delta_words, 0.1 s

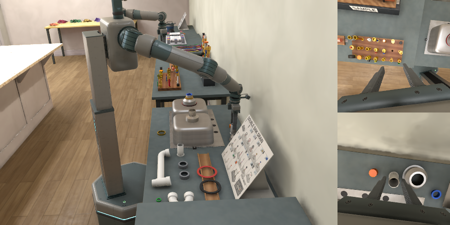R 391 925 1767, 0 100 0, -1 0 -100, 55. L -68 558 2495, 0 100 0, 25 0 -97, 67. Base. Camera 984, -2 42 91, 100 4 0

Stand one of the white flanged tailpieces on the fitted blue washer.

R down 8 tipaway 0 L right 0 tipaway 0 B500500500
